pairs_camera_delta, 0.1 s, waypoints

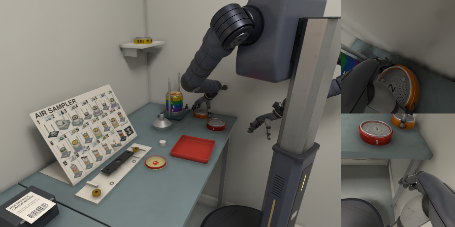R 480 112 1210, -25 96 11, -59 -24 77, 96, tips 15 -12 123, 21 106 124, 4 106 125, -13 107 122, -28 104 102. L 210 -2 1406, 4 93 36, 56 28 -78, 96, tips 16 1 126, 21 -113 119, 4 -115 118, -13 -113 118, -29 -110 99. Camera 572, -1 -92 -40

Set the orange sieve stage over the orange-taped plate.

R: position x=-1 y=+0 z=+0 rotation rx=+0.6 ry=-0.1 rz=+0.3 thumb thumb_x=+0 thumb_y=+0 thumb_z=+0 index index_x=+0 index_y=+0 index_z=+0 middle middle_x=+0 middle_y=+0 middle_z=+0 ring ring_x=+0 ring_y=+0 ring_z=+0 | L: position x=+0 y=+0 z=+0 rotation rx=-0.1 ry=-0.7 rz=+0.4 grip=-11 thumb thumb_x=-1 thumb_y=-29 thumb_z=+1 index index_x=-1 index_y=+17 index_z=+5 middle middle_x=+0 middle_y=+5 middle_z=+1 ring ring_x=+1 ring_y=+7 ring_z=+2 little little_x=+0 little_y=-1 little_z=+0
